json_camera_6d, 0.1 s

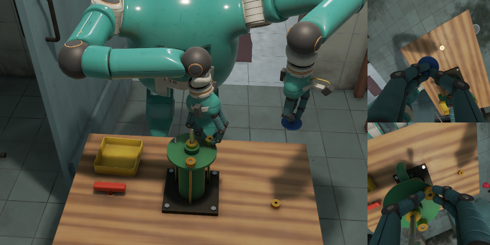R 67 38 1211, 16 77 62, 92 11 -38, 13, tips 0 -16 143, 12 14 145, -12 15 145. L 272 -19 1130, 7 68 73, -56 63 -53, 0, tips 0 8 145, 12 -7 146, -12 -7 146. Base. Camera 1049, -1 -74 -67
{"right": {"position": [0.067, 0.038, 1.211], "rotation": [0.357, -0.631, 0.688, 0.920, 0.110, -0.376], "gripper": 0.013, "thumb": [0.000, -0.016, 0.143], "index": [0.012, 0.014, 0.145], "middle": [-0.012, 0.015, 0.145]}, "left": {"position": [0.272, -0.019, 1.130], "rotation": [0.824, 0.373, -0.425, -0.561, 0.634, -0.532], "gripper": 0.000, "thumb": [0.000, 0.008, 0.145], "index": [0.012, -0.007, 0.146], "middle": [-0.012, -0.007, 0.146]}, "base": [0.000, 0.000, 0.000]}

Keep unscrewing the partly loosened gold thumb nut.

{"right": {"position": [0.067, 0.039, 1.212], "rotation": [0.238, -0.656, 0.716, 0.957, 0.033, -0.288], "gripper": 0.000, "thumb": [0.000, 0.014, 0.127], "index": [0.012, -0.007, 0.135], "middle": [-0.012, -0.007, 0.135]}, "left": {"position": [0.272, -0.019, 1.130], "rotation": [0.824, 0.373, -0.425, -0.561, 0.634, -0.531], "gripper": 0.000, "thumb": [0.000, 0.004, 0.143], "index": [0.012, -0.002, 0.144], "middle": [-0.012, -0.003, 0.144]}, "base": [0.000, 0.000, 0.000]}
